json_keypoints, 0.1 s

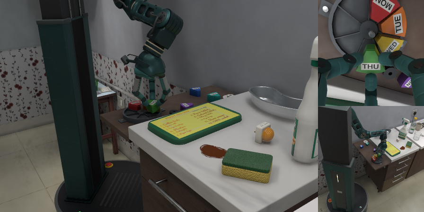R 293 -302 28, -2 16 -99, 77 64 9, 27, tips 0 -22 152, 18 10 153, -20 12 152. Base. Camera 510 -1242 391, -19 91 -37, 98 19 -4
{"arm": {"points": [295.0, -321.1, 146.4, 274.6, -317.3, 25.8, 310.9, -287.1, 29.9], "thumb": [0.0, -21.6, 152.4], "index": [18.1, 10.4, 152.5], "middle": [-20.4, 11.8, 152.0]}, "base": [0.0, 0.0, 0.000]}

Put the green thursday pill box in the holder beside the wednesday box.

{"arm": {"points": [294.7, -320.0, 135.5, 280.3, -312.7, 15.5, 305.2, -292.1, 18.1], "thumb": [0.0, -16.5, 150.3], "index": [11.0, 6.6, 149.5], "middle": [-14.5, 8.0, 149.6]}, "base": [0.2, 0.0, 0.000]}
